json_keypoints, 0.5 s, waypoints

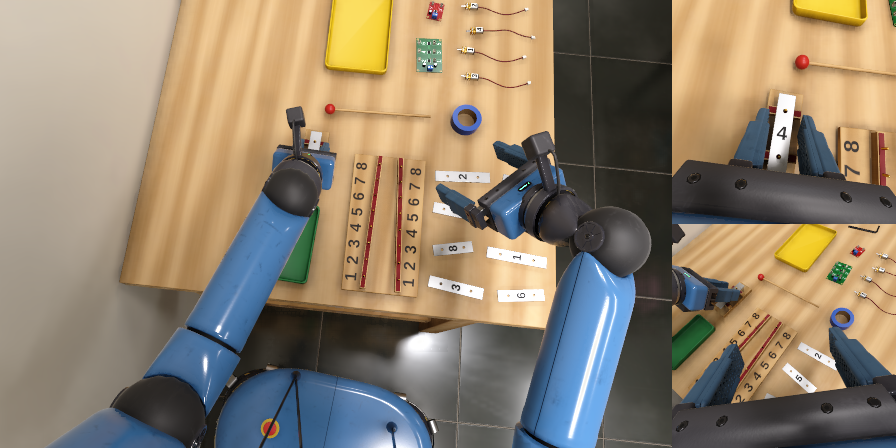R 571 -116 998, 51 51 -69, 75 -66 7, 94. L 624 135 841, 64 3 -76, 5 -100 0, 33. Camera 278 31 1660, 26 4 -96, 21 -98 1
{"right": {"points": [509.3, -177.9, 1079.9, 528.4, -78.9, 993.5, 613.8, -153.9, 1001.5]}, "left": {"points": [546.2, 131.1, 932.2, 624.9, 108.1, 840.6, 622.3, 161.3, 840.5]}}

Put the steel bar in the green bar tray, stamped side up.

{"right": {"points": [509.2, -178.0, 1080.0, 528.3, -78.9, 993.7, 613.7, -154.0, 1001.7]}, "left": {"points": [546.0, 131.1, 932.7, 623.9, 122.9, 841.1, 622.8, 146.3, 841.0]}}
